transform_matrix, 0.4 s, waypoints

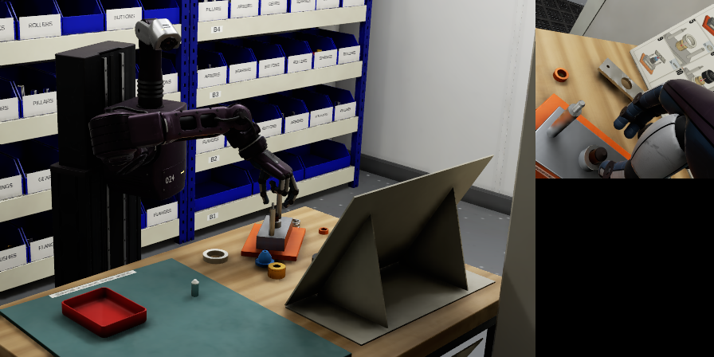R 475 -178 105, 0 0 -100, 97 25 0, 32, tips 13 17 105, 20 61 105, 5 62 106, -9 34 55, -18 33 50. Base. Camera 1176 -1876 759, -37 87 -31, 91 40 4
matrix: -0.253 0.968 0.003 0.475 0.968 0.253 0.000 -0.178 0.000 0.003 -1.000 0.105; gripper: 0.032; thumb: 0.013 0.017 0.105; index: 0.020 0.061 0.105; middle: 0.005 0.062 0.106; ring: -0.009 0.034 0.055; little: -0.018 0.033 0.050
base: 0.000 0.000 0.000

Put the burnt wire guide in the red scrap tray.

matrix: -0.252 0.968 0.001 0.475 0.968 0.252 0.001 -0.179 0.000 0.001 -1.000 0.072; gripper: 0.014; thumb: 0.013 0.026 0.105; index: 0.020 0.052 0.105; middle: 0.005 0.051 0.105; little: -0.018 0.033 0.049
